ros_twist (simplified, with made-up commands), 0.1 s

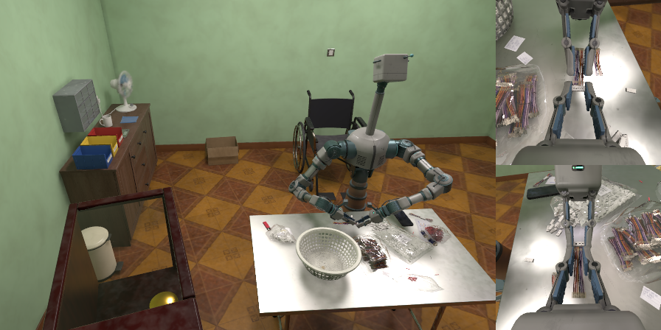R 413 -169 28, 13 85 -51, 99 -15 0, 14. L 421 -128 15, -14 -75 -65, -98 17 1, 21. Base. Camera 1941 -831 1343, -86 2 -52, 3 100 0

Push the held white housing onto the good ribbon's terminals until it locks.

right_twist: {linear: {x: 0.000, y: 0.000, z: 0.000}, angular: {x: 0.00, y: 0.00, z: 0.00}}
right_gripper: {position: 0.005}
left_twist: {linear: {x: -0.009, y: -0.028, z: 0.002}, angular: {x: 0.00, y: 0.00, z: 0.00}}
left_gripper: {position: 0.000}
cmd_vel: {linear: {x: 0.000, y: 0.000}, angular: {z: 0.00}}
